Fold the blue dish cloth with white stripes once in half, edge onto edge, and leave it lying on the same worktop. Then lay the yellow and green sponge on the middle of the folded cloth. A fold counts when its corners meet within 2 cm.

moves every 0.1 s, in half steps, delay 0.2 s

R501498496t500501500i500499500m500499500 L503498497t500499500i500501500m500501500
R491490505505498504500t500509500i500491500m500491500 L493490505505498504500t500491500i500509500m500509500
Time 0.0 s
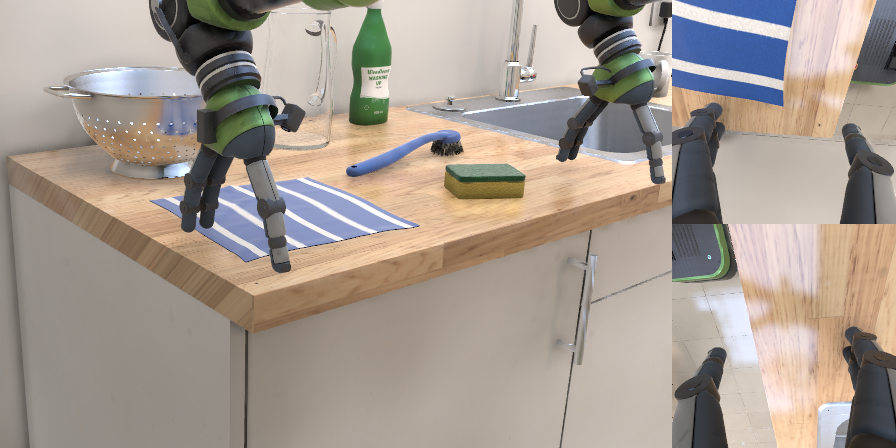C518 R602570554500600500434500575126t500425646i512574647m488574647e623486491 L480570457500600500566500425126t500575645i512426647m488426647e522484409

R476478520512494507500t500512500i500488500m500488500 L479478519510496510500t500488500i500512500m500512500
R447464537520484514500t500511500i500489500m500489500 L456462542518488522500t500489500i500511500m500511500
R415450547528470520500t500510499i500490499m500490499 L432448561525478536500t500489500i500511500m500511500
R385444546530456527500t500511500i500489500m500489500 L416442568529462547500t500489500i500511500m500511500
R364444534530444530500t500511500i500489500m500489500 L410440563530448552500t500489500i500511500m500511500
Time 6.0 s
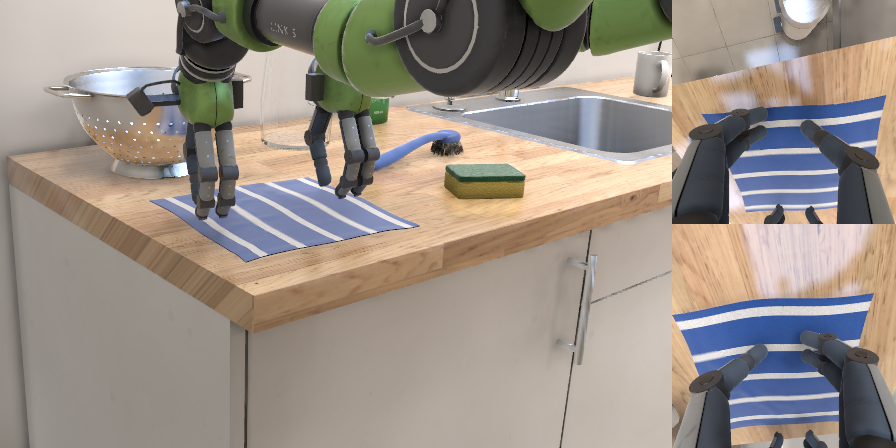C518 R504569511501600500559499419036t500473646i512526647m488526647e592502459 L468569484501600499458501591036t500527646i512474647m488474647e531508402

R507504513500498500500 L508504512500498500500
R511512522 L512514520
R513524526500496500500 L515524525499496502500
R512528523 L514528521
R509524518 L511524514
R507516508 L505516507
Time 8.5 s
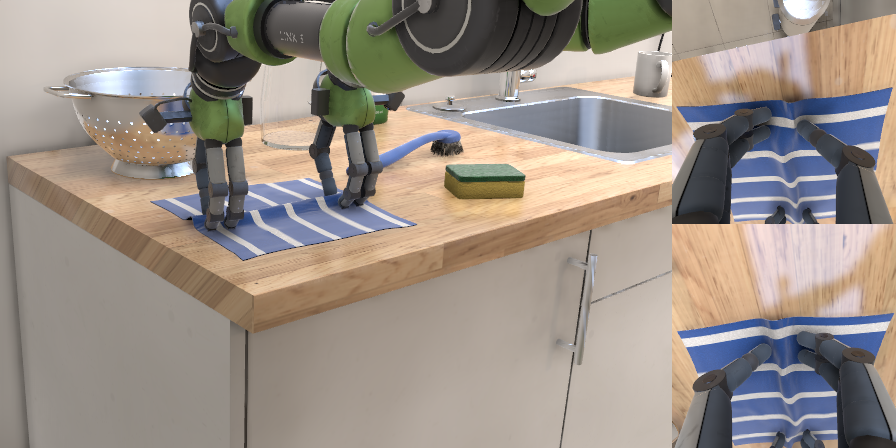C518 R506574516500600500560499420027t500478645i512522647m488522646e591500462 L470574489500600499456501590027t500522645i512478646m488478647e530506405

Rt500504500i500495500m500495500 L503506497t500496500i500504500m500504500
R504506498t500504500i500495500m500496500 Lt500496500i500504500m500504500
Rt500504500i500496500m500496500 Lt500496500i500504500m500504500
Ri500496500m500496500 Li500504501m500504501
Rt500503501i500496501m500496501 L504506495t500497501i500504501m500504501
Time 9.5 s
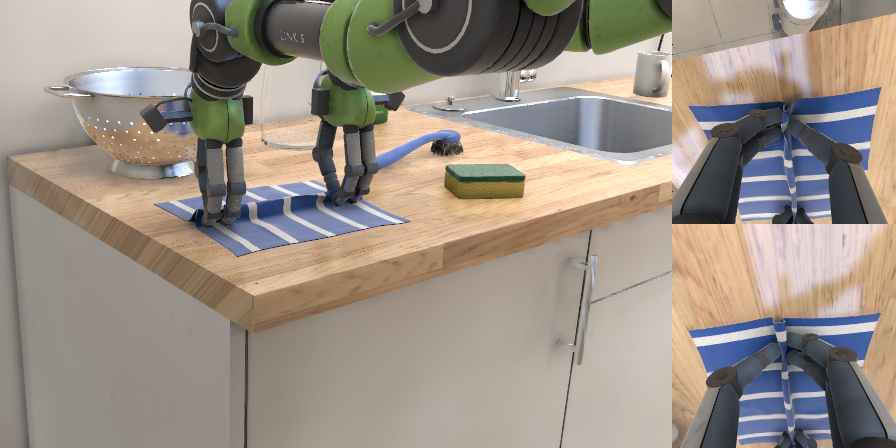C518 R506574516500600500560500420003t500489645i512509647m488509647e592500462 L470574489500600499456500590004t500512645i512491647m488491647e530506405

Rt500504500i500495500m500495500 Lt500495500i500505500m500505500
Rt500499500i500494500m500494500 Lt500499500i500503500m500504500
R504508498t500500499 L503508497t500487494i500510495m500511495
R504508498t500509496i500493497m500493497 L503508497t500475486i500519490m500519490
Rt500522490i500486492m500486492 Lt500469480i500524485m500525485
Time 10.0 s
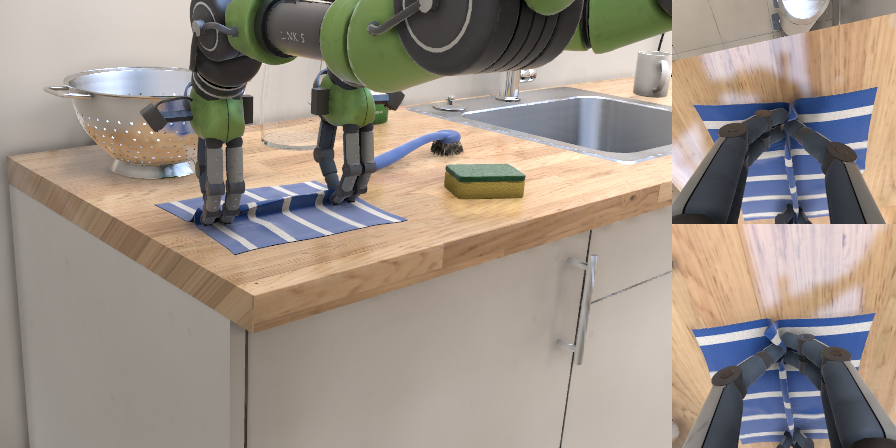C518 R506574516500600500560500420000t500491646i512505648m488506648e591500462 L470574489500600500456500590000t500509646i512495648m488495648e530506406

R506506499t500531482i500478487m500479487 Li500524486
Rt500531481i500477486m500477486 Lm500524486
hold
hold
hold
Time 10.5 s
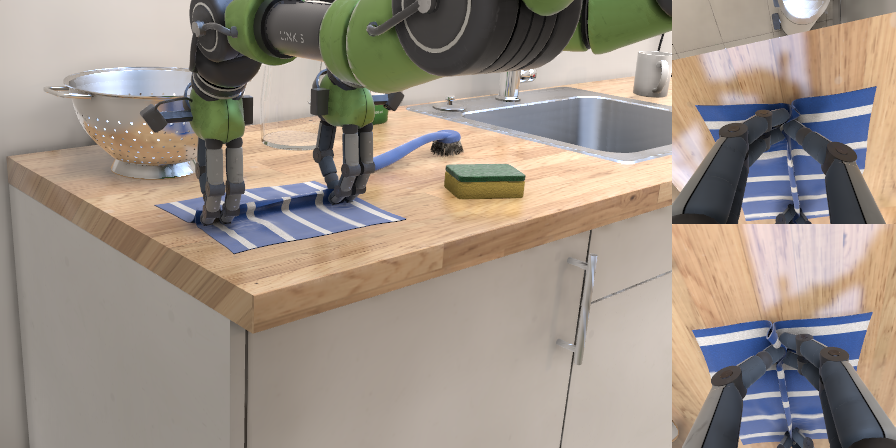C518 R506574516500600500560500420000t500492645i512504647m488504647e591500462 L470574489500600499456501590000t500508645i512497647m488496647e530506406

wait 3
R506492499 L501492496
R506476499500500500500 L501476496
R503448503 L498450499502500501500
R500424503503500503500 L497424503
R498408506505500504500 L496408505505500504500
R497404507505500504500 L495402506505500504500
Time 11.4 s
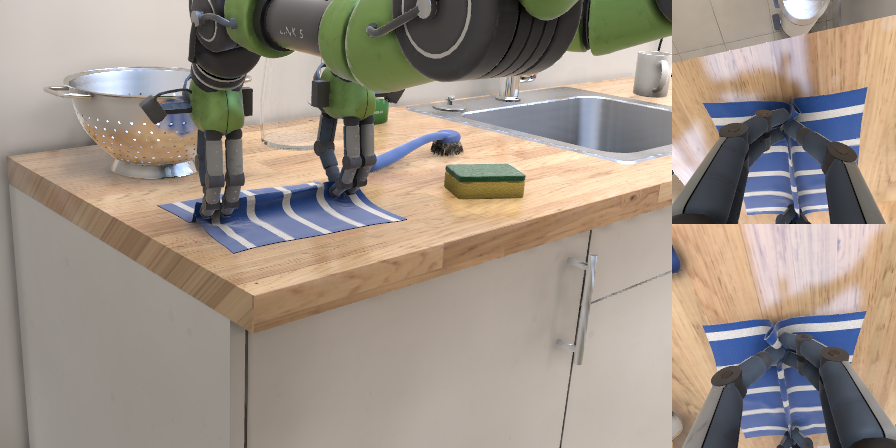C518 R506570516500600500560499420000t500493645i512504647m488504647e593502462 L470570489500600499457501590000t500508645i512497647m488496647e531507405

R496402512506500505500 L492402509506500505500
R493406515508502506500 L489404514509500505500
R493418515508502506500 L489416514508500506500
R494434513506500505500 L490432512506500505500
R497456507505500504500 L495454506
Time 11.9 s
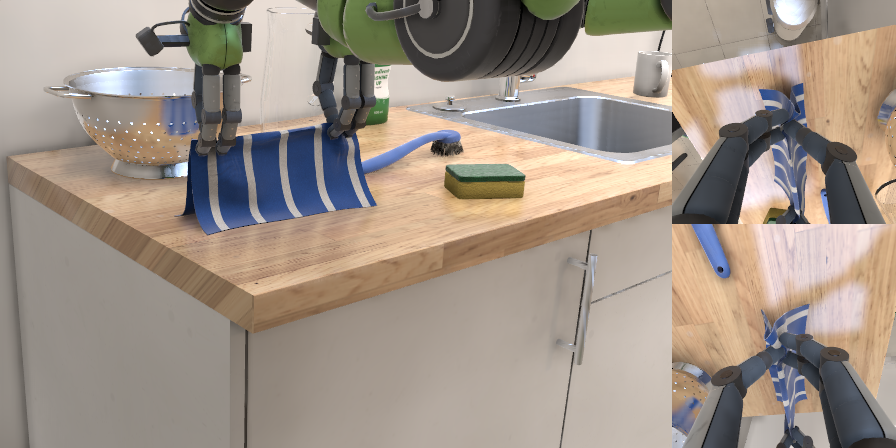C518 R504551518497600504560505420000t500493645i512504647m488504647e594502461 L468552491497600504457495590000t500508645i512497647m488496647e531507405

R499476504
hold
hold
hold
hold
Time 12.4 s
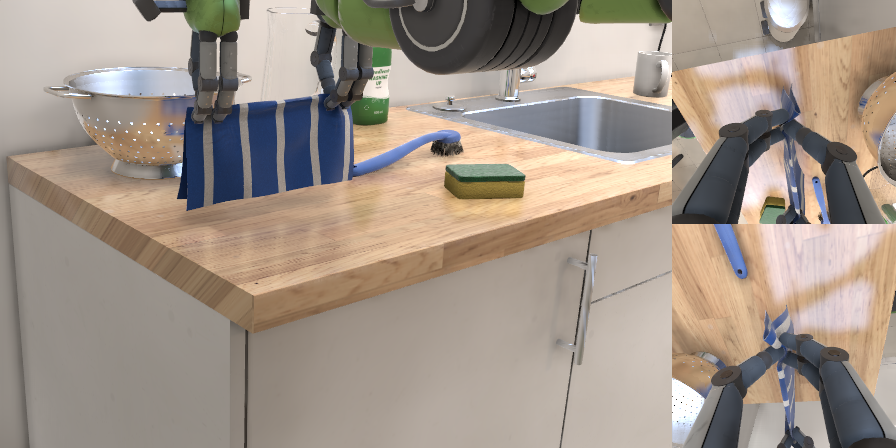C518 R503544519495600506560508420000t500493645i512504647m488504647e593502462 L467545493495600506457493590000t500508645i512497647m488496647e530506406

hold
hold
hold
R510512490504500501500 L508512491505498504500
R516526480507500503500 L515526481511498506500
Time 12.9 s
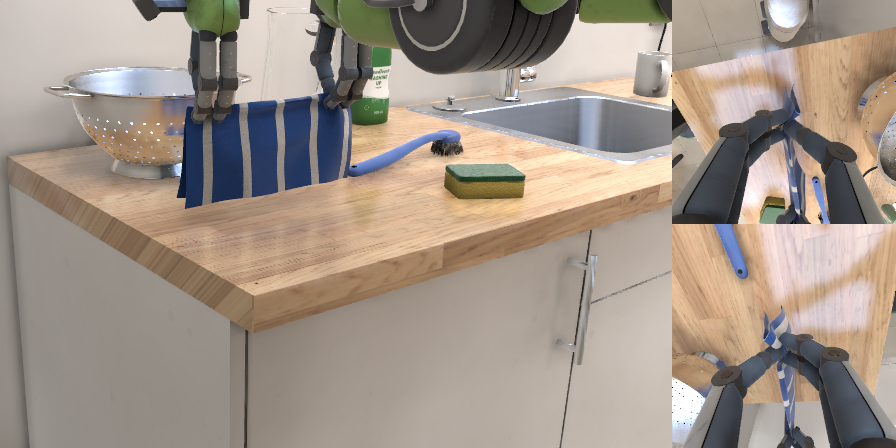C518 R503544519495600506560508420000t500493645i512504647m488504647e593502462 L467545493495600506457493590000t500508645i512497647m488496647e530505406

R526546467514500509500 L524544468515498510500
R531556458518500512500 L531554458520500514500
R536566452523500516500 L536564452525500517500
R536568452526500519500 L538566451525500520500
R538568451528500520500 L539566449528500523500
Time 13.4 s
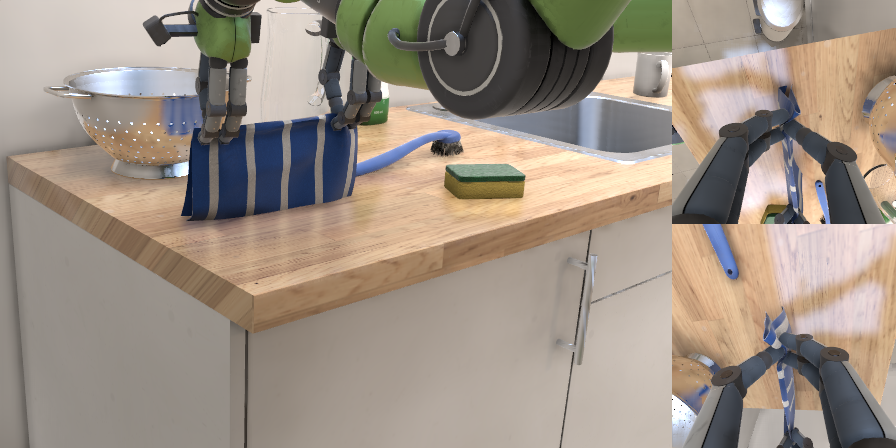C518 R506551515490599514559517421000t500493645i512504647m488504647e599508457 L470551488490599514457483589000t500508645i512497647m488496647e535512399

R540564450529500521500 L539564449528500523500
R543560444531498522500 L541562446531500522500
R544556443530498524500 L543556444531500522500
R541546446526498521500 L541546446528500520500
R536536452522500518500 L536536452523500516500
